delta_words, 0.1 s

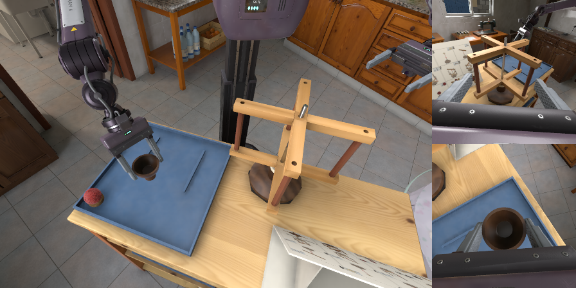R -180 489 327, 37 85 -38, -71 0 -70, 71. L 471 329 517, -87 26 -41, -43 0 90, 110. Base. Camera 690, 1 77 64, 100 -1 0

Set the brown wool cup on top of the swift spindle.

R right 50 up 37 away 9 tipaway 1 ccw 2 close 10 L right 0 B500500500
